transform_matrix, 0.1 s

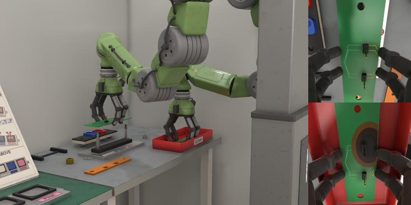R 320 -199 20, 0 0 -100, -100 1 0, 48, tips 18 -32 146, 18 32 146, -18 32 146, -18 -32 147. L 492 8 109, 1 0 -100, -100 0 -1, 53, tips 19 34 146, 18 -34 146, -18 -34 146, -18 34 146. Base. Camera -468 1256 407, 52 -84 -15, -85 -53 0
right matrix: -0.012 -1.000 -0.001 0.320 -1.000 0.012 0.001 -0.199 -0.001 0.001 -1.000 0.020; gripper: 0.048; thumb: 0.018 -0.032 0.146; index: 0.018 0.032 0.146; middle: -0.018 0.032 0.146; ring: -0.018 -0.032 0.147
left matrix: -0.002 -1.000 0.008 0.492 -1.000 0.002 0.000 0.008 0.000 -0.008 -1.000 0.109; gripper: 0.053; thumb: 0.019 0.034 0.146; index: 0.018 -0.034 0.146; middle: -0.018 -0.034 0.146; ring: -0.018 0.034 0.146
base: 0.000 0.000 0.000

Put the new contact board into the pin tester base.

right gripper: 0.049; thumb: 0.018 -0.033 0.146; middle: -0.018 0.032 0.147
left matrix: -0.002 -1.000 0.002 0.485 -1.000 0.002 -0.003 -0.001 0.003 -0.002 -1.000 0.098; gripper: 0.038; thumb: 0.019 0.011 0.140; index: 0.018 -0.002 0.135; middle: -0.018 -0.002 0.135; ring: -0.018 0.001 0.135
